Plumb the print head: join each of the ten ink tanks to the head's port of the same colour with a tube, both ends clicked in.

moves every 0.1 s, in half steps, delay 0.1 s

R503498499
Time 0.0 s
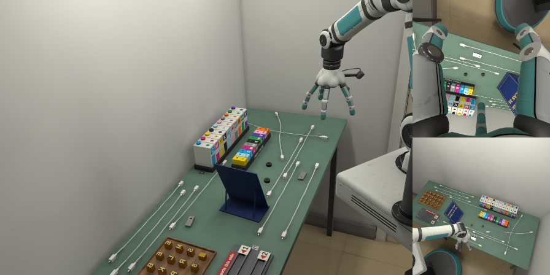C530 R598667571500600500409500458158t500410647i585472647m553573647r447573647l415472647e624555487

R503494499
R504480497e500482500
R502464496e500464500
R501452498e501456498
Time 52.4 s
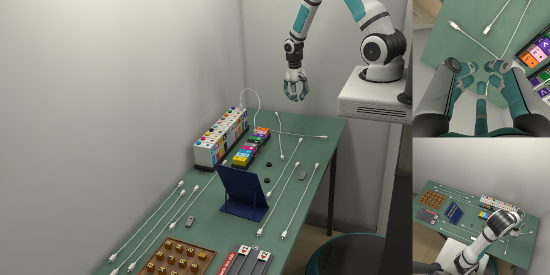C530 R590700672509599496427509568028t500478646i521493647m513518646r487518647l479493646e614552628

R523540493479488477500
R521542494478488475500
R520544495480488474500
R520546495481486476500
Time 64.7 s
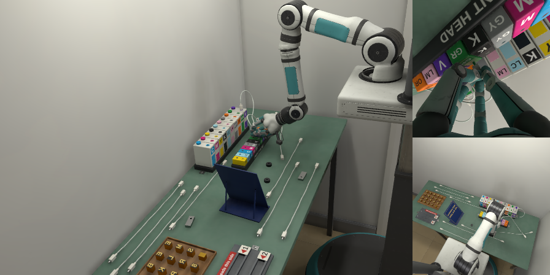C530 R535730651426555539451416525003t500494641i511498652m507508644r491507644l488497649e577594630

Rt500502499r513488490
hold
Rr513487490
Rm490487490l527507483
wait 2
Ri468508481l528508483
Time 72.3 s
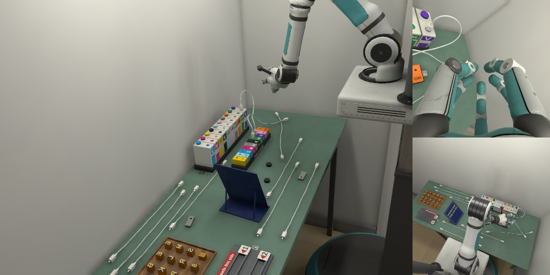C530 R563677674492544590599497510028t500478647i520494646m513518647r487518647l479493646e593551605

R516500523498526523500
R515502521498526523500
R517504521497528521500
R517504521497528521500
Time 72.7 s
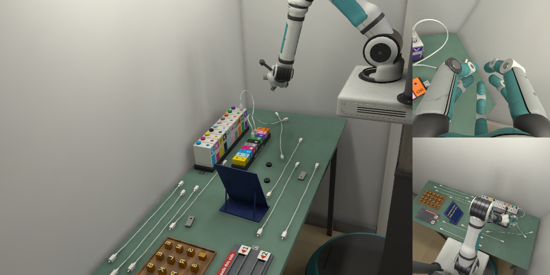C530 R566677679504545589598515489028t500478647i520494646m513518647r487518647l479493646e593552607

R515506521498528523500
R515508521500528522500
R515508521500526522500
R514510520500526522500
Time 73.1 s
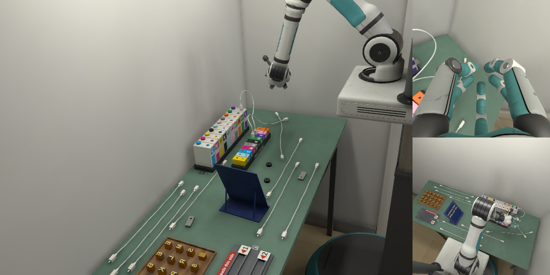C530 R569679683513547587591529470028t500478647i520494646m513518647r487518647l479493646e593554610

R514510520500528522500
R514512520500528522500
R513514518501528520500
R513516516501528520500
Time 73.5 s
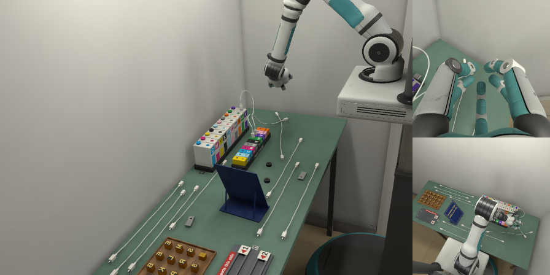C530 R572682688524551583574545450028t500478647i520494646m513518647r487518647l479493646e592557613

R513518516502528521500
R513520516502528521500
R512520514502528521500
R512522514502528521500
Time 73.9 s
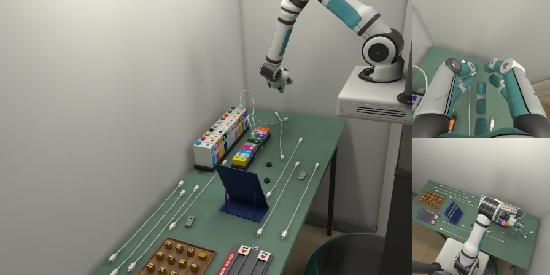C530 R574686691533554578556555438028t500478647i520494646m513518647r487518647l479493646e590560617

R509522513502528521500
R508524512504528521500
R510524511504528521500
R509526509503528519500
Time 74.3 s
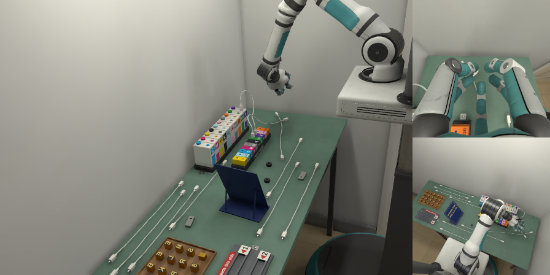C530 R577692694541559570529565429028t500478647i520494646m513518647r487518647l479493646e589565621

R507526510503530519500
R507528510504530521500
R507528510504528521500
R508528507505528518500
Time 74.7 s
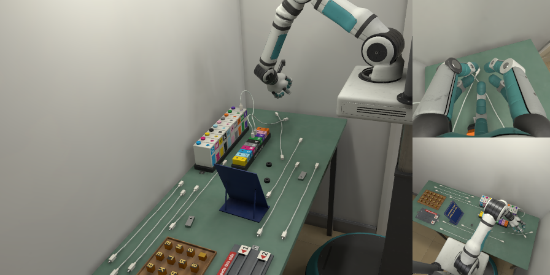C530 R578699696546564562502569427028t500478647i520494646m513518647r487518647l479493646e588569625

R506526508505530518500
R509528509505530518500
R509530509505530518500
R509532509505530518500
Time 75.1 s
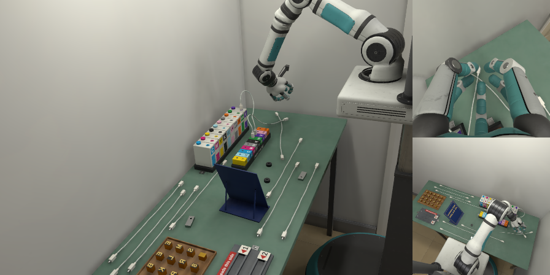C530 R580706698551568553476570433028t500478647i520494646m513518647r487518647l479493646e587575629

R507530510505530518500
R509530509506530517500
R509532509506530517500
R509534509506532517500
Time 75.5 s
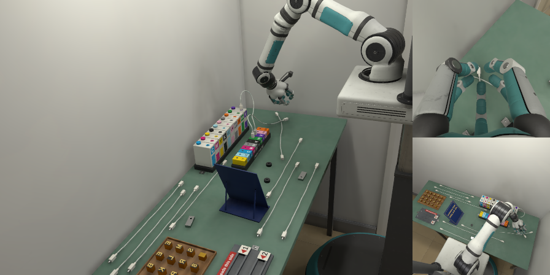C530 R581713700553573543452568444028t500478647i520494646m513518647r487518647l479493646e587580634

R512536510505530515500
R514544511503520510500
R516548510
R510532506501502502500
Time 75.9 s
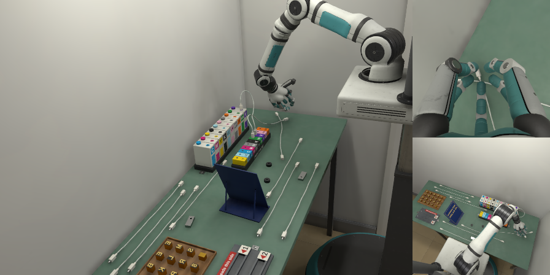C530 R584723702554577536437564456028t500478647i520494646m513518647r487518647l479493646e588588639

hold
R502498499
hold
hold
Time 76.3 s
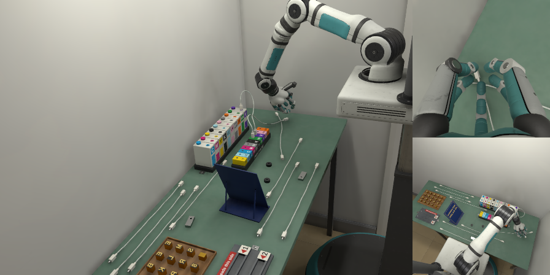C530 R584726703553577536437564457028t500478647i520494646m513518647r487518647l479493646e588591640

hold
hold
R501498497
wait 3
R486486503500502500500
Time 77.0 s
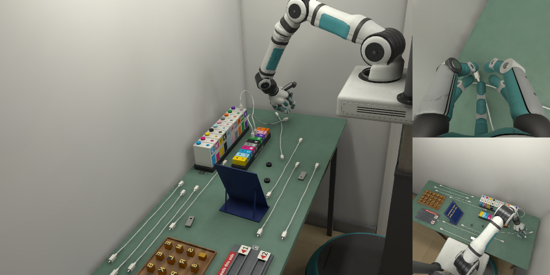C530 R584726703553577536437564457028t500478647i520494646m513518647r487518647l479493646e587591640

R465476506500504500500
R445478510502512499500
R433490514502518499500
R430506517498520501500
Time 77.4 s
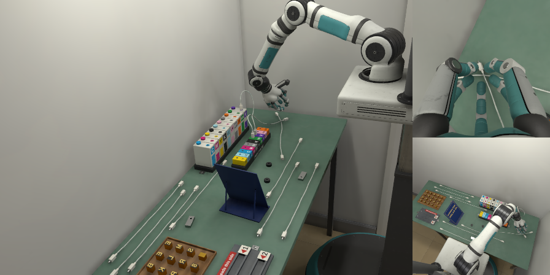C530 R575722704556576533434565462028t500478647i520494646m513518647r487518647l479493646e585593639

R441518516497516504500
R469532513499510503500
R496538509
R505526506
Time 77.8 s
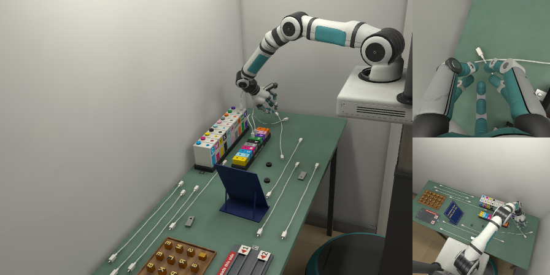C530 R564727707558577526430564468028t500478647i520494646m513518647r487518647l479493646e581607639

hold
hold
hold
R524516508
R545536518
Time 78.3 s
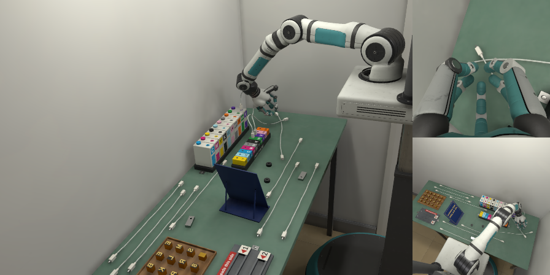C530 R565730708558577526430564468028t500478647i520494646m513518647r487518647l479493646e581611640

R551542521
R549540522
R551540521
R548540520
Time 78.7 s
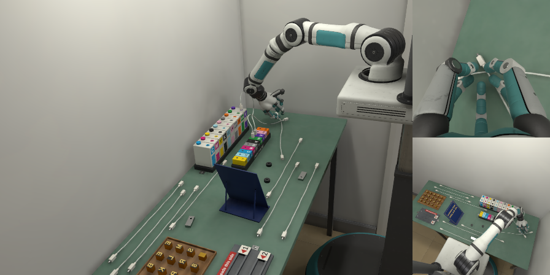C530 R575738713558577526430564468028t500478647i520494646m513518647r487518647l479493646e585616644

R530544512
R513546504
R504538500
R508536498
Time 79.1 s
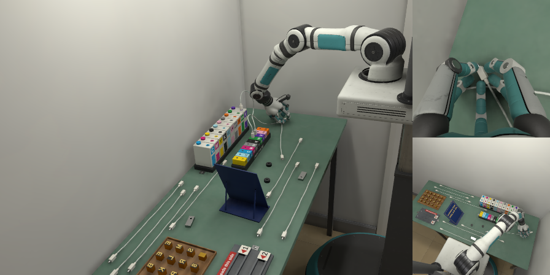C530 R581747716558577526430563468023t500478647i520494646m514513645r489513644l479493646e588623647

R511532499m501508504r497510505
R513530500t500502500i499500501m498511505r498510506l501501500
R515528499501502497500t500505500i496501500m496508505r501508506l504502500
Rt500505500m495509505r501507506
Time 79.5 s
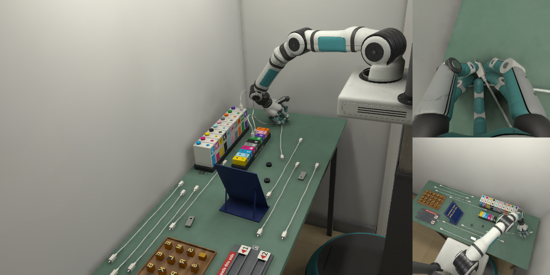C530 R580749716557578526429562468016t500479647i521493647m515505642r490505641l479493646e588626647

Rt500501500i494503499m495508505r502507505l505502500
Rt500500499i494503499m497512504r503506504l505502499
Ri494504499r503506504l506502499
Ri493505498r500510504l507503499
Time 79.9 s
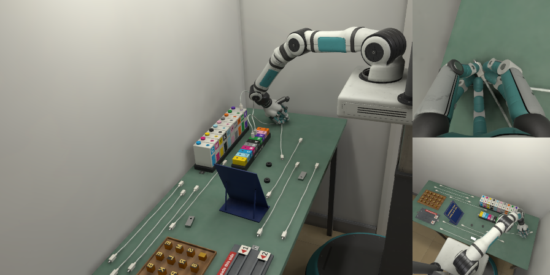C530 R579749716557578526429563468013t500480647i518492648m514503642r491503642l482494648e588626647

Ri493505499
Ri495504499l508504499
Ri498503498m498512505l509504498
Rl509505498
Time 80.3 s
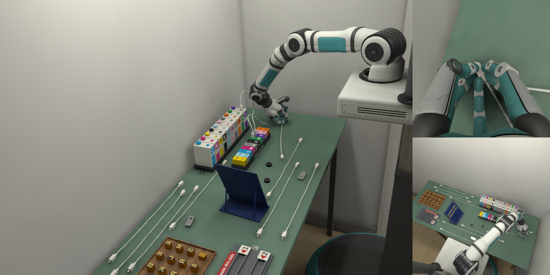C530 R580749716557578525429563468013t500480647i515492649m514504642r491503642l484493649e588626647

Rl511506499
Rl511507499
Rl511508497
Rt500505498i491506495m494507502r503504501l512509491
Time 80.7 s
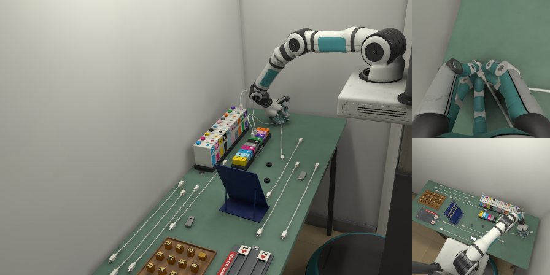C530 R580749716557578525429563468013t500480647i516492648m514504642r491504642l490492652e588626647

Rt500510495i483508490m490501498r507498497l519512485
R515524499t500514492i477510485m486496494r511493493l525514480
R515512499t500513493i478509486l525514482
R515496499
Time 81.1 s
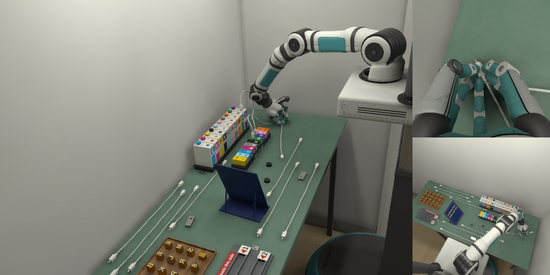C530 R580749716557578525429563468011t500483646i515493648m514504642r491504642l491492650e588626647

R513472500t500509495
R509448500t500506497
R504432498l527511483
R501434497
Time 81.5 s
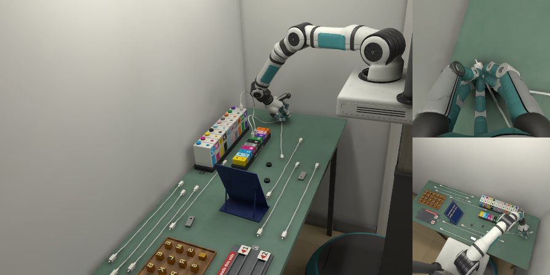C530 R582744716558578525429563468005t500490642i514496647m510507642r493506643l491495650e589619647

R499460498
R501486497i479506487r509490492
Rl528511483
hold
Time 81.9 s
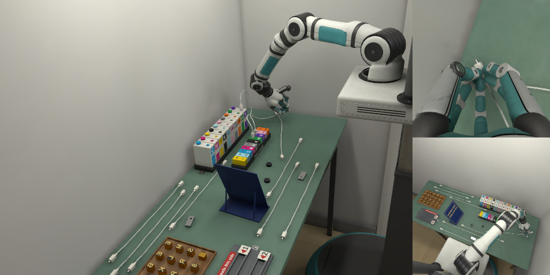C530 R582735716558577526429563469005t500490642i514496647m510508642r493506643l491495651e589610647

R502494499t500505497m490492493
R501472497499498498500
R499448498498492496500r510490491
R499444498496482493500l529511482
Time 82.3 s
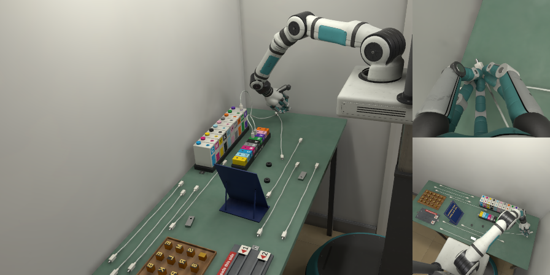C530 R582734716558577526430564468005t500491642i514496647m510508643r493506644l491495652e589608646

R500452496492474488500
R500458496491470487500
R501460497491468487500
R501462497490468485500
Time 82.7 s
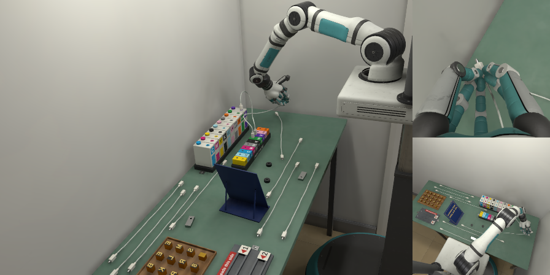C530 R581721716559574533442567453005t500491642i514496647m510508643r494506644l491496652e588598644

R500462496492468484500i479506486
R500462496492470484500
R500464496490470485500
R500466496490470485500
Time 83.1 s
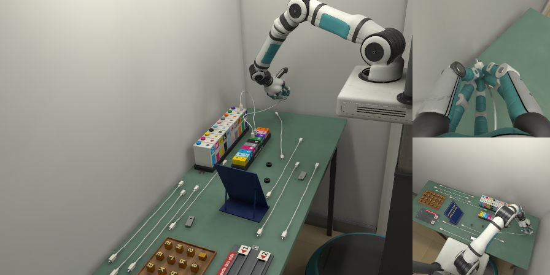C530 R581714715558570541461568438005t500491642i514497647m510508643r494506644l491496652e588590641

R500466496492470484500
R500466496492470484500
R498466492491470482500
R496468491491470482500
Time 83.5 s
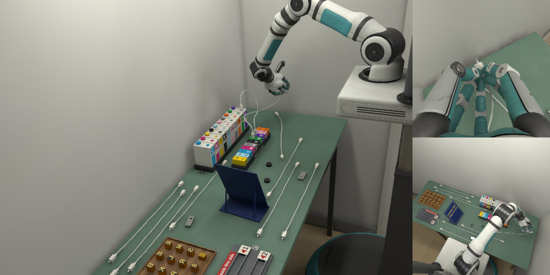C530 R581705715555566551489566426005t500491642i514497647m510508643r494506644l491496652e589583637

R494470492492470484500
R495472489493470481500
R494474487493470481500
R491476487493472481500
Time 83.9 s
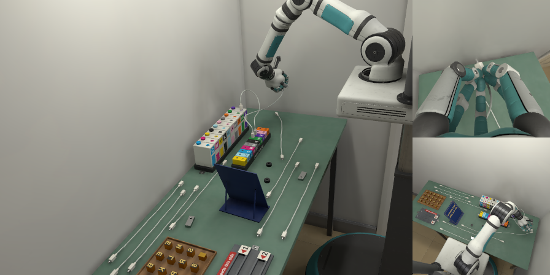C530 R579699713551562559516561422005t500491642i514497647m510508643r494506644l491496652e589577634

R491476487493472481500
R491476487491470482500
R492480484491470482500
R489482483493472481500
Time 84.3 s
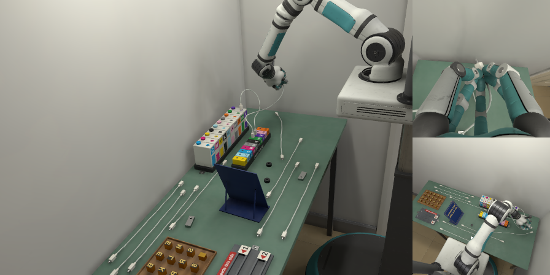C530 R576694711545559567542552425005t500491642i514497647m510508643r494506644l491496652e590572630

R487482484495472480500
R487482484495472480500
R488486481493470481500
R488486481493470481500
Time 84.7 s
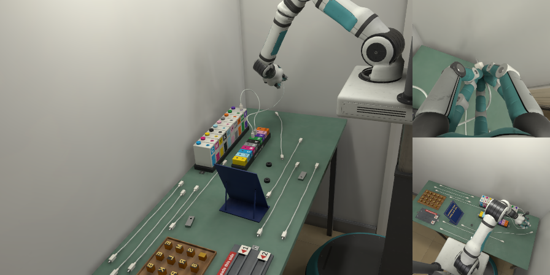C530 R573690707539556573564540435005t500491642i514497647m510508643r494506644l491496652e590568626

R487488482494472479500
R485488483494472479500
R487490482495472480500
R488490481495472480500
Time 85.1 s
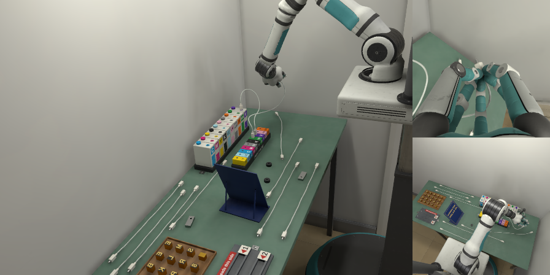C530 R569687703530555578583525450005t500491642i514497647m510508643r494506644l491496652e590564622

R486490480496472479500
R486492480496472479500
R486494480496472479500
R487494482496472479500
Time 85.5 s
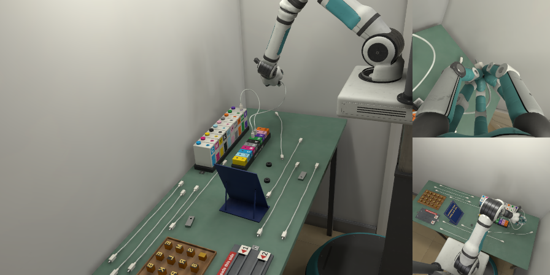C530 R565685699522554582595509469005t500491642i514497647m510508643r494506644l491496652e590562619

R485492483496470479500
R486494480498470479500
R486494480498472479500
R484494481498472479500
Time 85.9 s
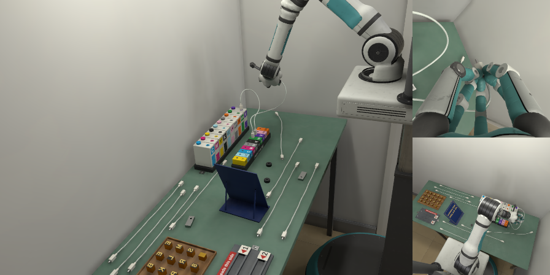C530 R561684695511553584599493491005t500491642i514497647m510508643r494506644l491496652e591560616

R484494481498472479500
R484496481498472479500
R484496481500472478500
R484496481501472479500
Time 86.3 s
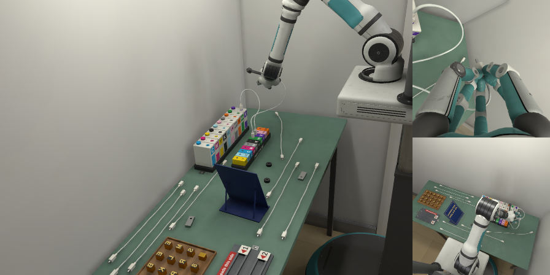C530 R557683691502553585596476513005t500491642i514497647m510508643r494506644l491496652e591558614

R483494484501472479500
R483496484501472479500
R482498482503470479500
R479498481503470479500
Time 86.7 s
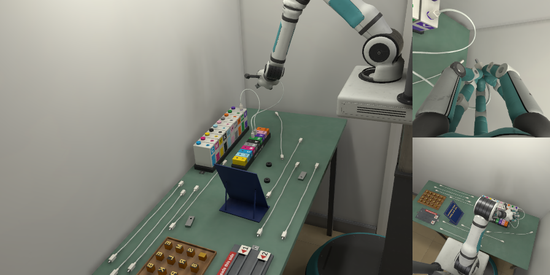C530 R552683687492552585586460532005t500491642i514497647m510508643r494506644l491496652e592556612

R480498483503472479500
R479500486504472480500
R478500487504472480500
R478502487505472479500
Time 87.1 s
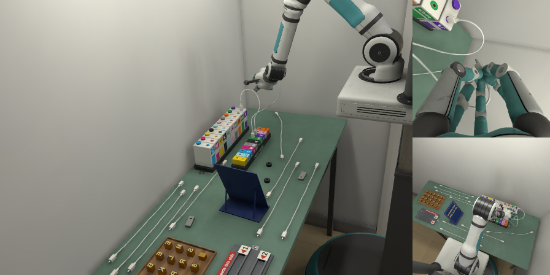C530 R547683683482552583569446549005t500491642i514497647m510508643r494506644l491496652e592556611

R476502488505470479500
R475506490505472479500
R474510493507472479500
R473514496508472480500
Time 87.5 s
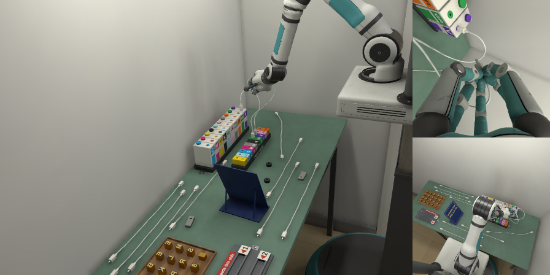C530 R541684680473553580547434559005t500491642i514497647m510508643r494506644l491496652e591556610

R474514497508472480500
R474516497510472479500
R477520498510472479500
R477522498507472479500
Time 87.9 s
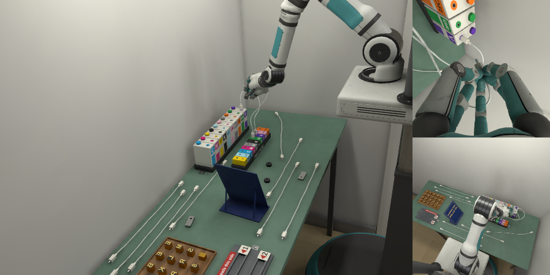C530 R534688679464553577522424562005t500491642i514497647m510508643r494506644l491496652e588559612

R479526499507472479500
R482530500510474479500
R487534500509474478500
R487536504509474478500
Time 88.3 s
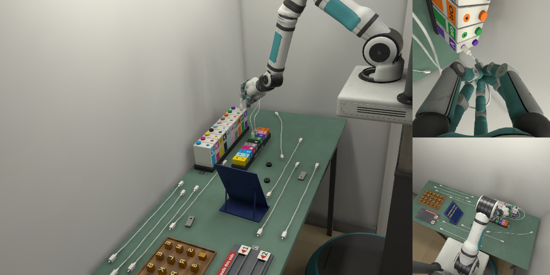C530 R529694679458554573496419558005t500491642i514497647m510508643r494506644l491496652e585564615

R487538511510474479500
R485538519512474480500
R483538524513476482500
R479536530508486489500
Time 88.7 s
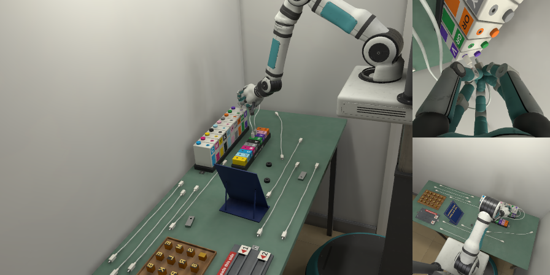C530 R525703681453556568471417548005t500491642i514497647m510508643r494506644l491496652e582571620

R479530530
R488516517
R498504505
hold
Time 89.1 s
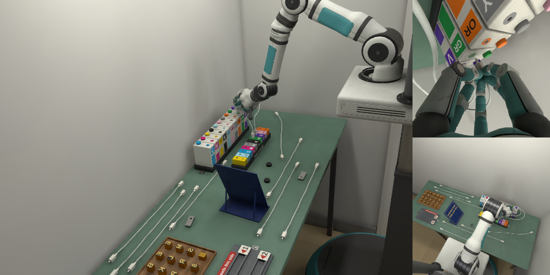C530 R520710686451556567464417543005t500491642i514497647m510508643r494506644l491496652e580579624

hold
hold
hold
R504504500
R506510499504500503500
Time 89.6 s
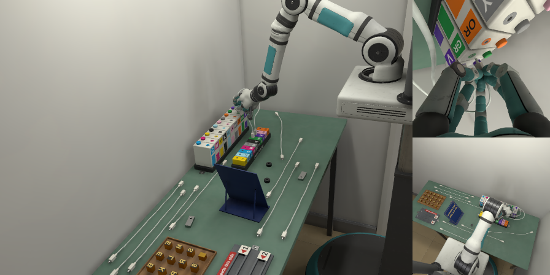C530 R520710687451556567464417543005t500491642i514497647m510508643r494506644l491496652e580579624

R505514497
R505514497503498501500
R505512497504500503500
R507516496
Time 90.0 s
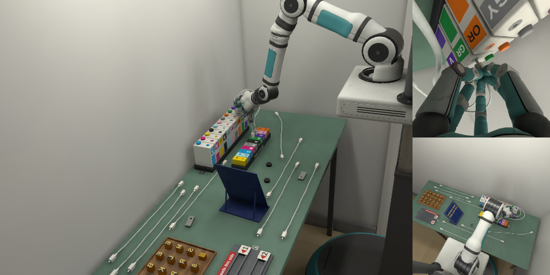C530 R521712686450554568465416541005t500491642i514497647m510508643r494507644l491496652e579582625

R503512496t500504498
Rm489490492
R504510498499498498500
Ri479505487r510488490
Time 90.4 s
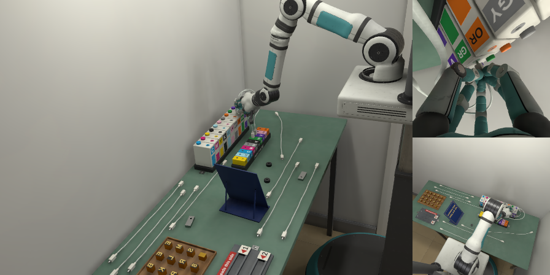C530 R521713686450552569467414540005t500492641i514498647m510509643r494508644l491497652e578584625

R504508498l530509482
Rr510487490
Rt500506496i475506483m487487489r512484487l534510478
R504514496500500500500t500511493i469508477m483481483r516479481l541513470
R506522495501500502500t500511492i468508475m482480482r516478480l543513468
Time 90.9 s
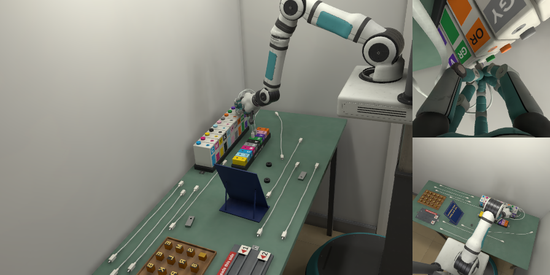C530 R521713686449551569466414539005t500493641i514498647m510509644r494508644l491498651e578584625

R506526495501500502500i468508475m482480481r516478479
R508530494502500499500t500509493m482479481r517477478l543512467
R508532494499500498500
R508534494499500498500i468507475
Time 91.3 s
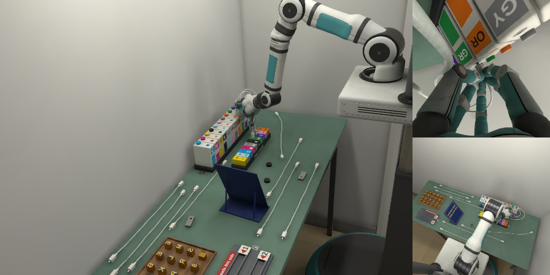C530 R521714686448547571469412536004t500496640i513499646m510511644r494509645l491499651e576587625

Rm482478480
Rl543510468
hold
hold
hold
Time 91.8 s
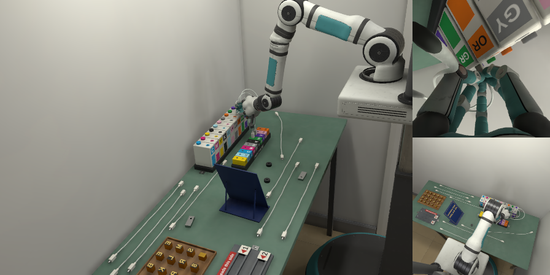C530 R521715685447545572471411534004t500497639i512500646m510511645r494510645l491500651e576589626

R504514500487500491500
R500502504480500488500
R496494509486500489500
R494488510i469507476r517477479
